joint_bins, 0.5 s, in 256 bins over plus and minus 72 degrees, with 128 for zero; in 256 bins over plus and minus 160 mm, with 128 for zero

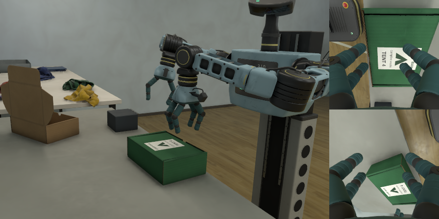R joints 126 64 -109 130 -84 84 94, 414 -214 964, 26 0 -97, -83 51 -22, 65, tips 19 -41 131, 19 41 131, -19 40 132, -19 -41 131. L joints 87 23 -76 93 -92 101 70, 466 38 929, 1 -4 -100, 100 -1 1, 56, tips 19 37 131, 19 -36 131, -19 -36 131, -19 36 131. Torso joints 599. Base. Camera 1009 788 1210, -51 -82 -24, -85 52 2

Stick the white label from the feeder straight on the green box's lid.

128 128 129 128 129 129 128 150 128 128 128 128 128 128 128 128 128 128 128 128 136 164 129 151 143 131 117 130 128 128 128 128 128 128 128 128 128 128 128 128 126 128 128 128
